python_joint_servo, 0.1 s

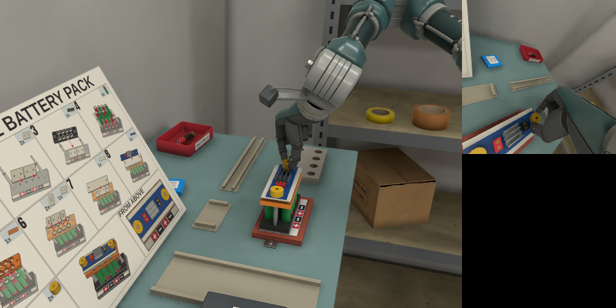R joints 116 40 -114 127 75 -100 134, 455 -148 105, 0 -1 -100, 62 -79 1, 9, tips 15 30 124, 15 64 125, 6 45 63, -11 42 56, -22 42 51. Torso joints 628. Base. Camera 289 666 517, 30 -85 -44, -94 -33 0
arm.servo_j([2.018, 0.702, -1.991, 2.219, 1.303, -1.744, 2.347])
arm.gripper.move(0.009)
arm.move_thumb(0.015, 0.030, 0.124)
arm.move_index(0.015, 0.064, 0.125)
arm.move_middle(0.006, 0.045, 0.063)
arm.move_ring(-0.011, 0.042, 0.056)
arm.move_little(-0.022, 0.042, 0.051)
torso.move(0.628)
base.move(0.000, 0.000, 0.000)

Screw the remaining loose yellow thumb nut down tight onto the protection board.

arm.servo_j([2.031, 0.722, -1.990, 2.236, 1.285, -1.722, 2.290])
arm.gripper.move(0.011)
arm.move_index(0.015, 0.065, 0.125)
arm.move_ring(-0.011, 0.043, 0.056)
